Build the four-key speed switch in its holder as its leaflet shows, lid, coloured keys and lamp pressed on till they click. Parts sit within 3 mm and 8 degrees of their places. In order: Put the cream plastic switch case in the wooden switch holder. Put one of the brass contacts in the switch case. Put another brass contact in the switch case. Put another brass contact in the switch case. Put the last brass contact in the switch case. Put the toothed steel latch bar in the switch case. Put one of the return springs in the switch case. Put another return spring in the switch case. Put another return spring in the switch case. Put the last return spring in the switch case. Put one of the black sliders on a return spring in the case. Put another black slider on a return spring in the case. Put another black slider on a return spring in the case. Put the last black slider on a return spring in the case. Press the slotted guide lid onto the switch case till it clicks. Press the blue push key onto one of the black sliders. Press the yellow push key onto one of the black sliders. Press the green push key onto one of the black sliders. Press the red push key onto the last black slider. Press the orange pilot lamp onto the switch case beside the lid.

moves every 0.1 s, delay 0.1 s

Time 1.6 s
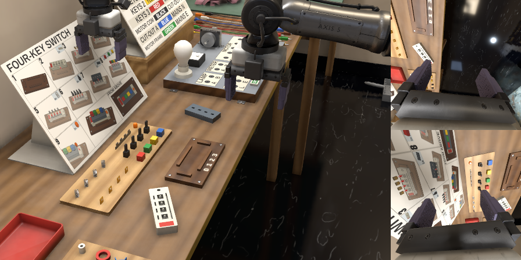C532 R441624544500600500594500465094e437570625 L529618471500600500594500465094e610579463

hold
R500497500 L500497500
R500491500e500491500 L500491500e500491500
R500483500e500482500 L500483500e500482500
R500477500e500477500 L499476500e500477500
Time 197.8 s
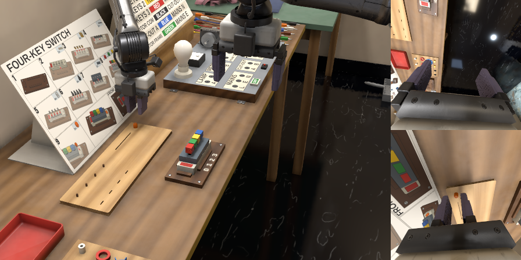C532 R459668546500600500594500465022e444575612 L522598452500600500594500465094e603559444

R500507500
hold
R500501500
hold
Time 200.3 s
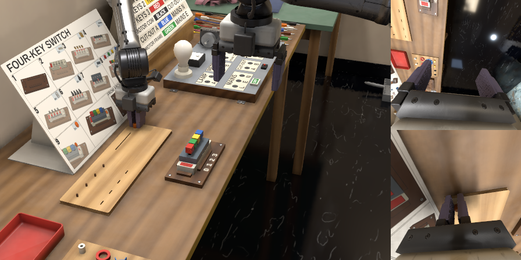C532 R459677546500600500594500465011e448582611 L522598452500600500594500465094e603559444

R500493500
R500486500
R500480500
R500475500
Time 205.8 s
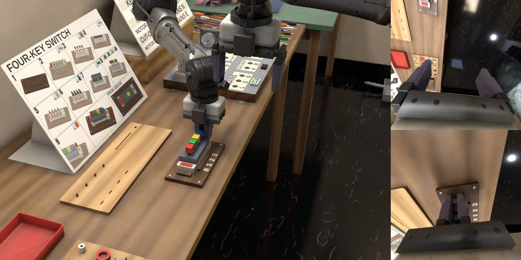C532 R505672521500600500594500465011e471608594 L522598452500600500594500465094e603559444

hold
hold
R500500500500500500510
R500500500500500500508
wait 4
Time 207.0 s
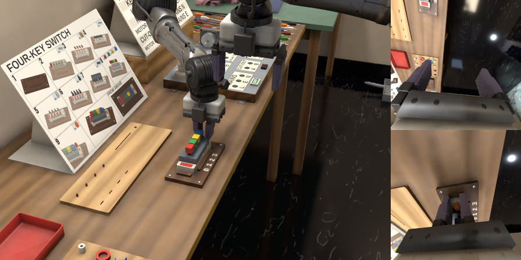C532 R505669521500600500594500465019e470608594 L522598452500600500594500465094e603559444

R500477500
R500476499
R499476497500500500540
R498476495500500500540
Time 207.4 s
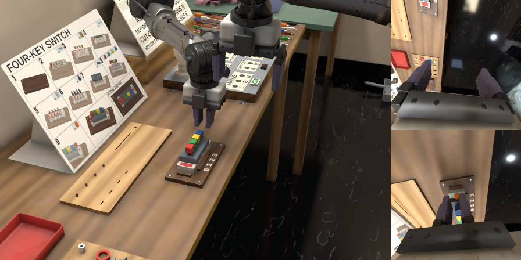C532 R505660521500600500594500465019e469607594 L522598452500600500594500465094e603559444

R497475492500500500540
R497474490500500500540
R496472489500500500540
R495469487500500500540
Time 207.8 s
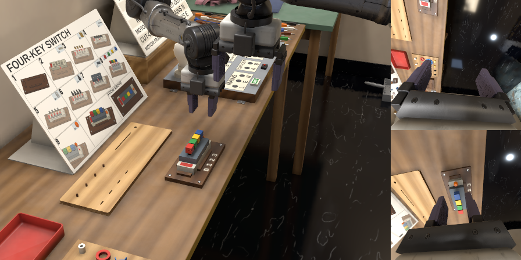C532 R503649518500600500594500465043e467606592 L522598452500600500594500465094e603559444

R495470487501500500540
R496475489501500500538
R498482492
R499490496
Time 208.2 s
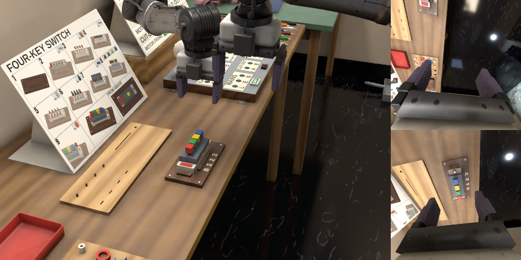C532 R501637512500600500594500465083e465607584 L522598452500600500594500465094e603559444

R499495498
hold
R500500500
hold
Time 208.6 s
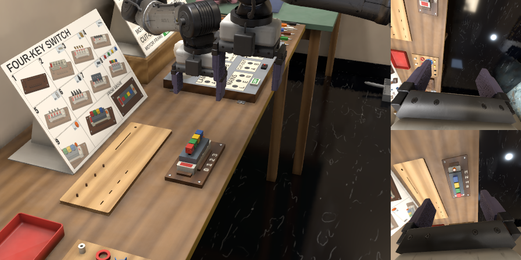C532 R501635512500600500594500465094e464607583 L522598452500600500594500465094e603559444

hold
hold
hold
hold
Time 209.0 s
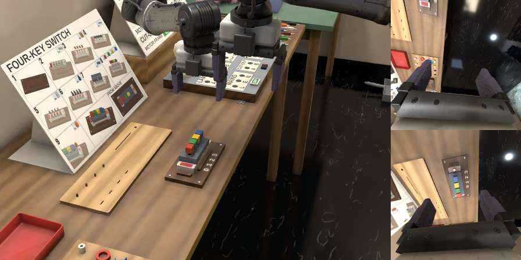C532 R501635512500600500594500465094e465607583 L522598452500600500594500465094e603559444

hold
hold
hold
hold
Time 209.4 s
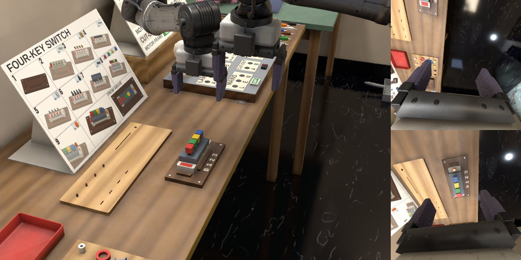C532 R501636512500600500594500465094e465607583 L522598452500600500594500465094e603559444

done
